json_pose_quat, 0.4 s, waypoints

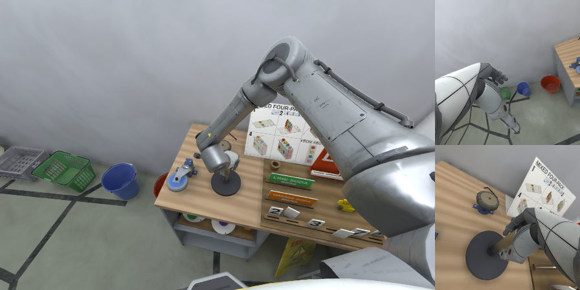R 566 -148 935, -1 0 -100, 70 -72 0, 34, tips 14 26 134, 25 76 136, 7 76 136, -11 76 131. L 419 530 1414, 0 0 -100, -100 0 0, 104, tips 9 10 133, 25 -112 135, 7 -113 135, -11 -113 131. Base. Head -12 48. Camera 132 -13 1610, 65 -14 -75, -21 -98 0
{"right": {"position": [0.566, -0.148, 0.935], "rotation": [0.001, 0.927, 0.375, -0.005], "gripper": 0.034, "thumb": [0.014, 0.026, 0.134], "index": [0.025, 0.076, 0.136], "middle": [0.007, 0.076, 0.136], "ring": [-0.011, 0.076, 0.131]}, "left": {"position": [0.419, 0.530, 1.414], "rotation": [0.001, 0.707, -0.707, 0.000], "gripper": 0.104, "thumb": [0.009, 0.010, 0.133], "index": [0.025, -0.112, 0.135], "middle": [0.007, -0.113, 0.135], "ring": [-0.011, -0.113, 0.131]}, "base": [0.000, 0.000, 0.000], "head": [-0.209, 0.839]}

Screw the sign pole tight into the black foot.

{"right": {"position": [0.566, -0.149, 0.935], "rotation": [0.000, 0.927, 0.374, -0.004], "gripper": 0.021, "thumb": [0.016, 0.032, 0.134], "index": [0.025, 0.068, 0.136], "middle": [0.007, 0.067, 0.136], "ring": [-0.011, 0.069, 0.131]}, "left": {"rotation": [0.000, 0.707, -0.707, 0.000]}}
